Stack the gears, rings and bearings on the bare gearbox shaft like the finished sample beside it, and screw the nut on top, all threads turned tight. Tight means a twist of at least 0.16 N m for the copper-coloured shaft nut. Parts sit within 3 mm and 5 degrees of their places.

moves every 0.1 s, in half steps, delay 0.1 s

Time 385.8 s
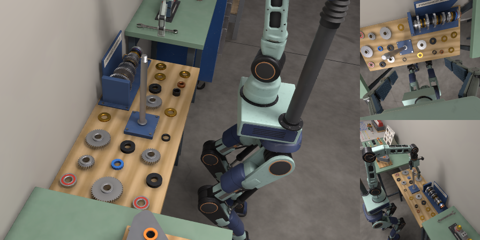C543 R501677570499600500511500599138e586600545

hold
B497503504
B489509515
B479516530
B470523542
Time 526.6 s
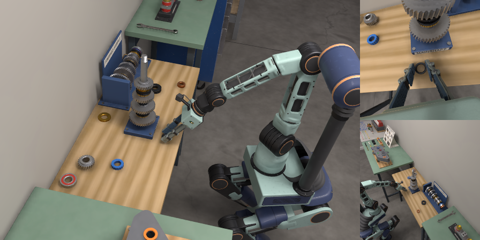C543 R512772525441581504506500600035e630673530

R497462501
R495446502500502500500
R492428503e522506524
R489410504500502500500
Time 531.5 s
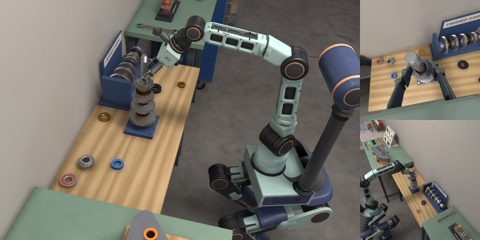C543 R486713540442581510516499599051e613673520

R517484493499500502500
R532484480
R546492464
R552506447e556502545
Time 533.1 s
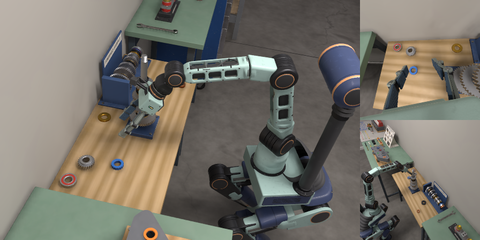C543 R470740498442581494488500599077e601675509

R412550462499474502500
R414550463499478502500
R419550465499482502500
R429548468499484502500
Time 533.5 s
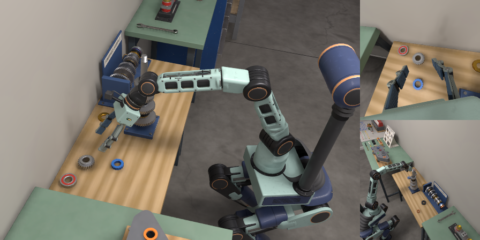C543 R451751490444581484472500596077e580684502

R441544474499488502500
R457536484498492504500
R474528490
R487518496
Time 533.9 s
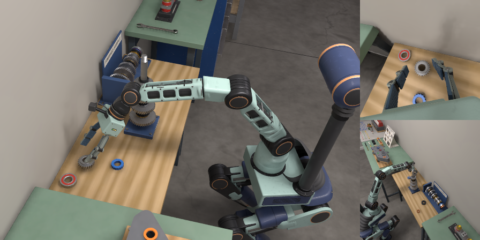C543 R440760485445581479465501594077e567694501

R495506497
hold
hold
hold
R499518502
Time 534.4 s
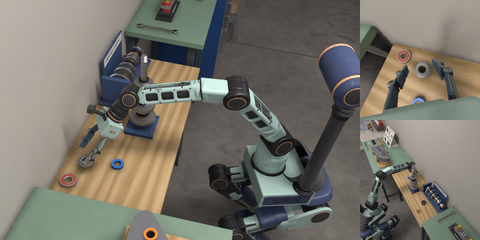C543 R439762484445581478464501593077e565695501

R499538502
R499542502
R500536500
R500528500
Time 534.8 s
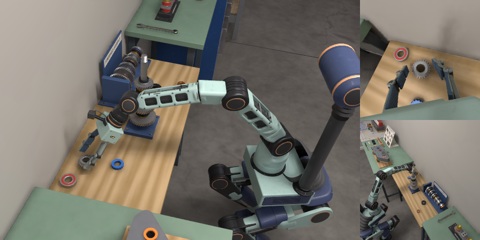C543 R439769484445580478465501593077e564696501

R500520500
hold
R500502500
R500500500500500500474
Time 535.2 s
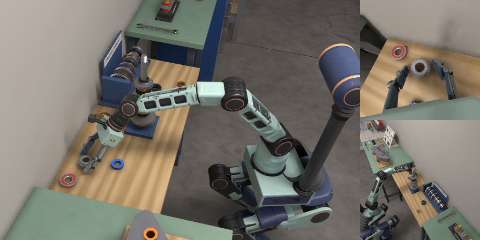C543 R439773484445580478465501593077e563696501

hold
hold
hold
hold
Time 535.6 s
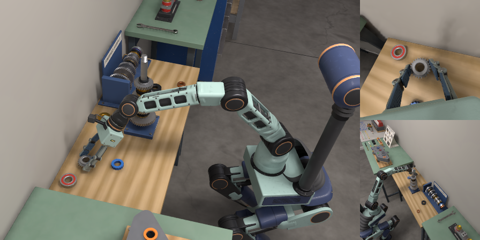C543 R439773484445581478465501593059e563696501

hold
R500496500500500500492
R501486503
R506472505
R513452511502504501500
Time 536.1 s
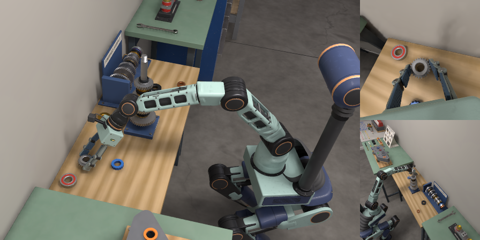C543 R439771485445581478465501593059e564696501

R516438517502506501500
R523422522500506500500
R528414529500508500500
R534406530500512500500e542472500
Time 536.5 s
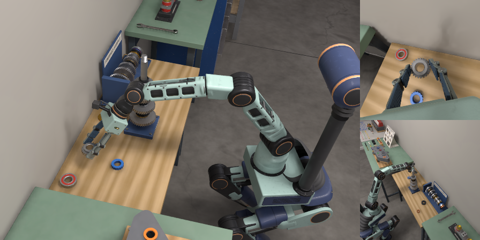C543 R443757489444581481468500595059e569691502

R535406533500514500500e542474500
R536404535500514500500e539474506
R537402538500514500500
R536404535500516500500
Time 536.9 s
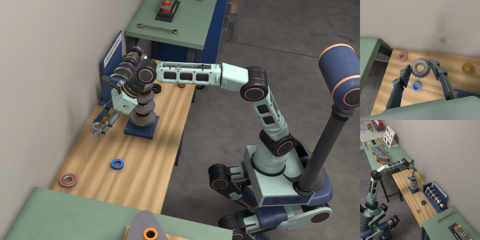C543 R451736496442581487478500598059e579685503

R536404535500516500500
R538404536500516500500
R536408540500516500500
R538406541500518500500
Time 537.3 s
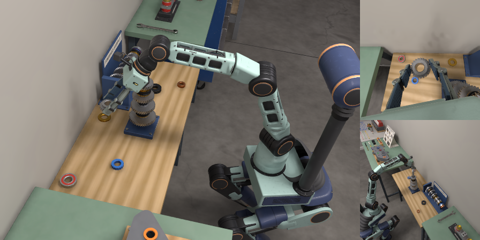C543 R460716504441581494490500600059e585681505

R541408544500516500500
R542408547500516500500
R542414551500516500500
R543420554500514500500
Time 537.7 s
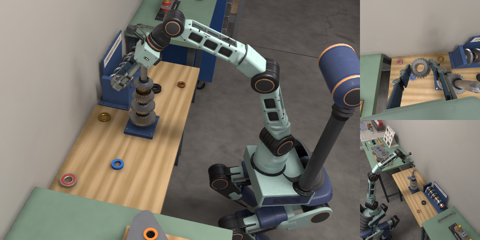C543 R469696514441581502503500600059e588680508

R545428559500512500500
R547444569500512500500
R547460574502510501500
R542478569500508500500
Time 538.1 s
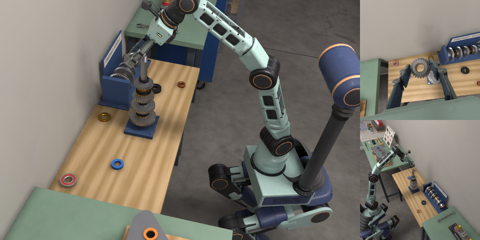C543 R479682528442581507512500599059e588679512

R536490559500506500500
R524500543
R515506525
R507506512
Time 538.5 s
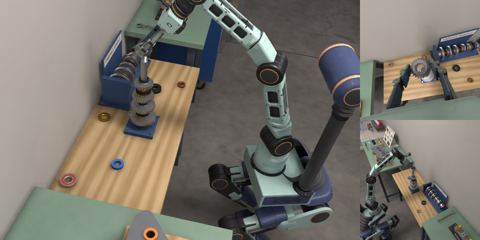C543 R486680539442581509515500599059e594677515

hold
hold
R503508499
R503520499
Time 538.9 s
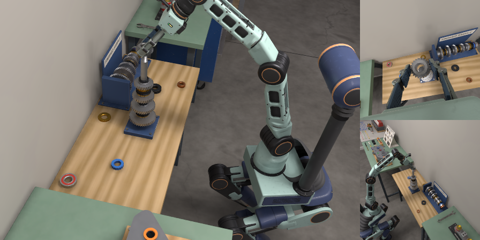C543 R486681540442581509516500599059e596676516

R503524499
R501522498
R501522498
R501522498
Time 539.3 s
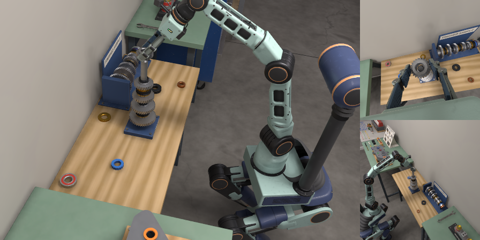C543 R486687540442581509516500599059e600675516

R503522499
R503522499
R502528501
R502534501
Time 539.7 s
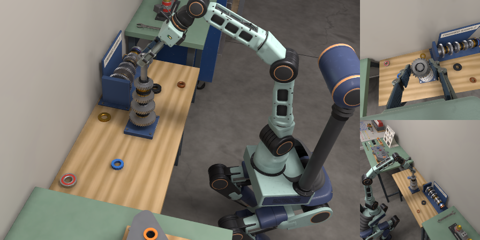C543 R486693540442581510516500599059e605674517

R500544500
R500550500
R502552501
R503544499
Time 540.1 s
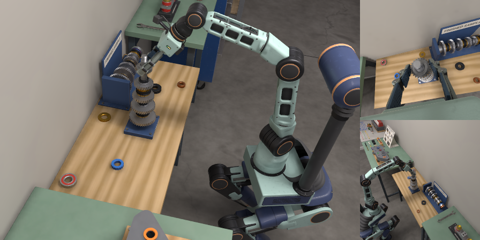C543 R486703540442581509516500599059e609673518

R503532499
R500522500
R502510501
hold
